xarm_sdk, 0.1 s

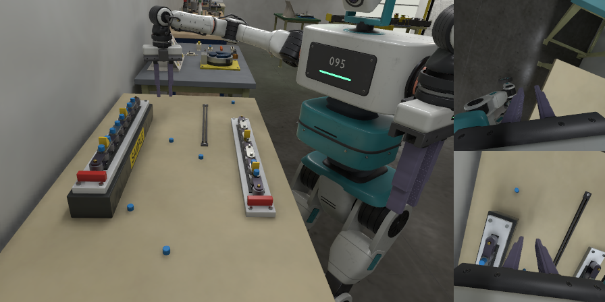R 389 -534 114, 0 1 -100, -95 32 1, 31. L 354 340 187, 0 0 -100, 100 0 0, 29. Base. Camera 832 528 479, -50 -73 -46, -84 54 5
right.set_servo_cartesian([389.4, -533.7, 114.4, 179.5, 0.6, -108.7])
right.set_gripper_position(205)
left.set_servo_cartesian([354.2, 339.8, 186.8, -180.0, -0.2, 89.8])
left.set_gripper_position(191)
base.move(0.0, 0.0, 0.0)

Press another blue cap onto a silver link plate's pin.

right.set_servo_cartesian([398.1, -599.7, 117.0, 180.0, 0.0, -107.2])
left.set_servo_cartesian([354.3, 339.8, 186.8, -180.0, -0.3, 89.7])
